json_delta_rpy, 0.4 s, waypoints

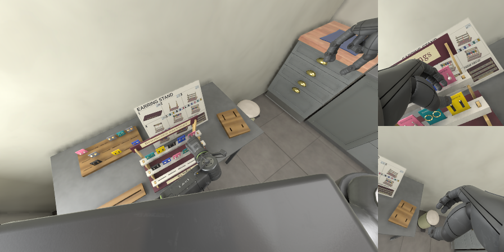R 360 -401 1370, 0 1 -100, 100 0 0, 36, tips 13 15 104, 20 63 105, 5 63 105, -9 34 56, -18 32 50. L 392 -83 948, 43 -6 -90, -81 -46 -36, 19, tips 12 -24 105, 20 -55 105, 5 -55 105, -8 -33 56, -18 -33 50. Base. Camera 119 -13 1575, 51 -7 -86, -14 -99 0

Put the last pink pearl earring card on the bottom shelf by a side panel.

{"right": {"position": {"x": -1.2, "y": 0.4, "z": 0.4}, "thumb": {"thumb_x": 0.2, "thumb_y": -0.6, "thumb_z": 0.0}, "index": {"index_x": -0.1, "index_y": 0.6, "index_z": 0.0}, "middle": {"middle_x": -0.1, "middle_y": -0.3, "middle_z": -0.1}, "ring": {"ring_x": 0.4, "ring_y": -0.3, "ring_z": -0.3}, "little": {"little_x": 0.5, "little_y": 0.1, "little_z": -0.8}}, "left": {"position": {"x": -77.8, "y": 139.8, "z": 30.6}, "rotation": {"roll": 3.6, "pitch": 6.9, "yaw": -1.7}, "thumb": {"thumb_x": 0.0, "thumb_y": 0.1, "thumb_z": 0.0}, "index": {"index_x": 0.0, "index_y": -0.9, "index_z": 0.1}, "middle": {"middle_x": 0.0, "middle_y": -0.1, "middle_z": 0.0}, "ring": {"ring_x": 0.0, "ring_y": 0.1, "ring_z": 0.0}, "little": {"little_x": 0.3, "little_y": 0.0, "little_z": 0.1}}}
